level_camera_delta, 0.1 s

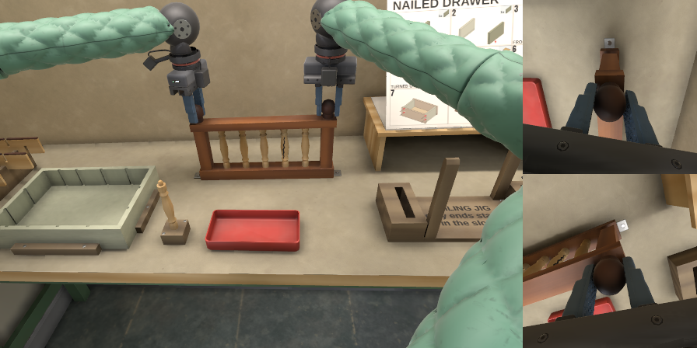R 132 370 749, 0 100 0, 98 0 -22, 31. L -187 369 772, 0 100 0, 31 0 95, 31. Camera 1360, -4 59 81, 100 7 0

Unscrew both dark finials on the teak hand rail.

R501500500500465500489 L501500499500465500488
